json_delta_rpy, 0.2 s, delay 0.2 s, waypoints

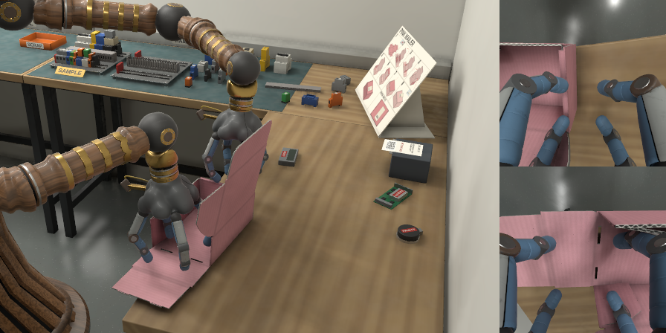R 732 -146 905, 12 -2 -99, 79 60 8, 117, tips 0 -66 179, 72 0 178, 1 71 179, -65 0 179. L 773 139 945, -2 -16 -99, -61 78 -12, 68, tips 0 43 179, 45 3 179, 1 -44 179, -44 1 179. Base. Camera 1182 -1115 1707, -25 84 -49, 96 30 2

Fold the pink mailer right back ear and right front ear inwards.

{"right": {"position": {"x": 1.6, "y": 1.3, "z": 0.3}, "grip": 0.66, "thumb": {"thumb_x": 0.0, "thumb_y": -7.0, "thumb_z": 0.0}, "index": {"index_x": 8.0, "index_y": -1.0, "index_z": 0.0}, "middle": {"middle_x": -1.0, "middle_y": 10.0, "middle_z": -1.0}, "ring": {"ring_x": -7.0, "ring_y": 0.0, "ring_z": 0.0}}, "left": {"position": {"x": -2.9, "y": 0.3, "z": -12.2}, "rotation": {"roll": 1.5, "pitch": -0.3, "yaw": -0.6}, "grip": 0.36, "thumb": {"thumb_x": 0.0, "thumb_y": -0.1, "thumb_z": 0.0}, "index": {"index_x": 13.9, "index_y": 8.5, "index_z": 3.7}, "middle": {"middle_x": 0.7, "middle_y": -3.0, "middle_z": 1.7}, "ring": {"ring_x": -0.4, "ring_y": 0.0, "ring_z": 0.1}}, "base": {"forward": 0.1, "left": -0.1, "turn_left": 0.0}}
